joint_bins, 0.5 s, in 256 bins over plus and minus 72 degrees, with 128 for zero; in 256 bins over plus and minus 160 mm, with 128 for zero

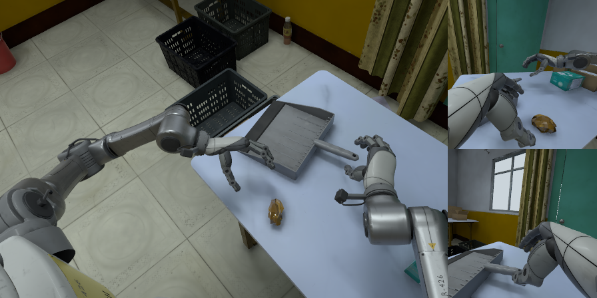R joints 61 46 -59 81 -117 14 -136, 762 -16 847, 26 65 -71, 86 18 48, 52, tips 13 17 134, 25 85 136, 6 85 135, -11 85 131. L joints 19 49 -15 116 -110 49 -143, 546 127 826, 2 -71 -70, -97 16 -19, 89, tips 10 2 134, 25 -103 135, 6 -104 135, -11 -105 131. Torso joints 566. Camera 284 -234 1580, 28 52 -81, 77 -62 -13

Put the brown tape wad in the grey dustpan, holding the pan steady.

166 123 58 110 149 85 148 127 128 128 128 128 128 128 128 128 128 128 128 128 131 123 119 120 132 125 112 219 128 128 128 128 128 128 128 128 128 128 128 128 131
